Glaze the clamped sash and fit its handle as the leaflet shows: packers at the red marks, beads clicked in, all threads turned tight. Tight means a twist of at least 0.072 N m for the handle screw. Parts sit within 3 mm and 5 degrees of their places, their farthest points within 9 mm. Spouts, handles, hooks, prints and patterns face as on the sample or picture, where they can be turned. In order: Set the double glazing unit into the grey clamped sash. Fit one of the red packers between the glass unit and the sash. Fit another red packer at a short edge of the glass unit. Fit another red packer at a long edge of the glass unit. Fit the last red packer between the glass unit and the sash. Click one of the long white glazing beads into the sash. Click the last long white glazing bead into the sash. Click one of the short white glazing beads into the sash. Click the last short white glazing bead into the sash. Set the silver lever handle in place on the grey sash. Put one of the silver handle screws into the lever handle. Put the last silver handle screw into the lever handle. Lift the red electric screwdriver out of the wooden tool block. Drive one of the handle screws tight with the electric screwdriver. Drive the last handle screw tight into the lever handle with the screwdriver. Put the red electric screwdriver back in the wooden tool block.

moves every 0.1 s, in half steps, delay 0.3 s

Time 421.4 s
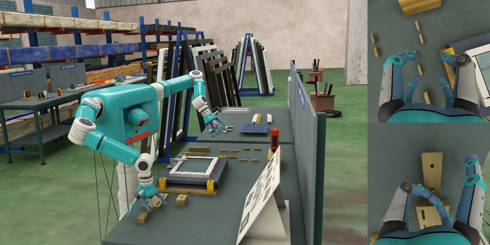C513 R455671594501600501454500589000t500494611i584500617m500506611r417500618e392583602 L546634759548583471512461409060t500537623i536500623m500463623r463500623e517560840

Ri501500500r499500499
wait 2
R498494501r501500500
R498490501
R500484500
R500476500
R498466501i499500500m500497497
R500458504m500496497r501500501
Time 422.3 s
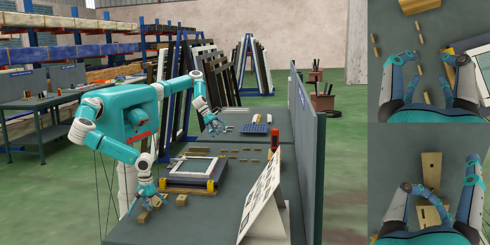C513 R455670594501600501454500589000t500494611i586500616m500506611r414500616e391583602 L546634759548583471512461409060t500537623i536500623m500463623r463500623e517560840

R500448509i499500501
R503446521503500496500t500503498i499500501
R507450537503500494500r501500501
R510458556504500491500r501500501
R513466573508500489500m500495497r502500501
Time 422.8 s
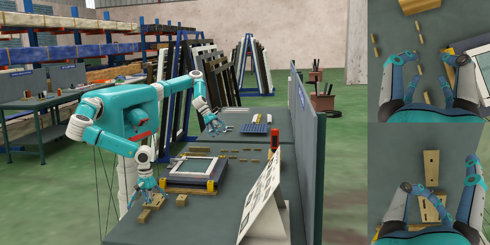C513 R456661594501600500454500589000t500494611i585500617m500506611r415500617e389578602 L546634759548583471512461409060t500537623i536500623m500463623r463500623e517560840

R516472583508498486500i499500500
R516476587508498486500
R516480587508500486500i498500501e502492499
R516482587507500485500r501500501
R517486589507498485500i498500501m500495496
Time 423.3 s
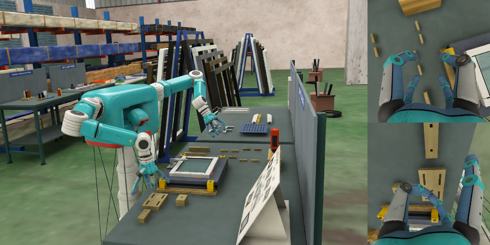C513 R459651610510599506454500589000t500494611i584500618m500506611r417500618e386573601 L546634759548583471512461409060t500537623i536500623m500463623r463500623e517560840

R515490590507498485500r502500501
R517492589507500485500i498500501
R518492591509500484500
R516492592509498484500r501500500
R515494590509498484500i499500501
